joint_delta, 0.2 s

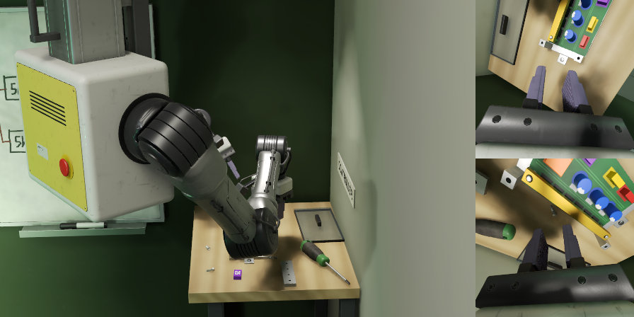R joints 35 -11 -40 75 16 -109 33, 506 69 84, 0 0 -100, -19 98 0, 25. L joints 17 21 -1 102 58 -99 78, 506 245 128, 18 -59 -79, -82 35 -45, 27. Torso joints 456. Base. Camera -624 -1296 884, 56 75 -34, 80 -61 -2

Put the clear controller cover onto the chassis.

R490482536444457544607500 B500500500
